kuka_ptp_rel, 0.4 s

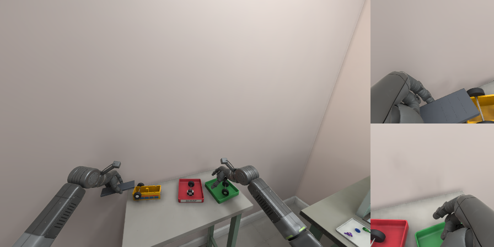R joints 48 33 -27 80 46 -58 50, 664 -239 884, 21 57 -80, 94 -35 0, 58, tips 15 -3 125, 15 97 126, 6 44 74, -10 41 65, -21 39 60. L joints 52 29 -24 79 37 -73 39, 655 248 895, 10 -36 -93, -97 -26 0, 25, tips 15 -20 124, 15 -75 126, 6 -45 62, -10 -43 56, -22 -41 51. Torso joints 259. Base. Camera 124 -11 1393, 95 -12 -30, -12 -99 1

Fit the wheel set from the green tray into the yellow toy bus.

R: PTP_REL {A1 -2.73, A2 5.15, A3 3.39, A4 -1.84, A5 4.86, A6 2.85, A7 -3.77}
L: PTP_REL {A1 0.03, A2 -0.02, A3 -0.01, A4 -0.10, A5 0.01, A6 0.04, A7 -0.04}
L: GRIP(9.7)
